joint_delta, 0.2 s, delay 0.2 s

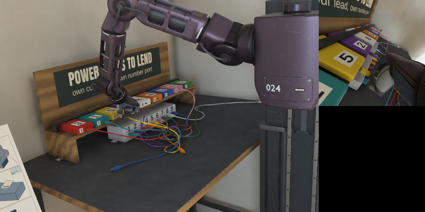R joints -37 129 -57 104 -59 39 -6, 76 -578 935, -8 -27 -96, -99 8 6, 0, tips 13 32 90, 16 45 92, 6 38 52, -8 36 47, -18 35 43. Torso joints 691. Base. Camera 940 241 1322, -76 -58 -29, -58 81 -9

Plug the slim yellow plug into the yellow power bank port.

R589496424513506418469501t503512492i503486491m500500500r500500500l500499500 B500500500
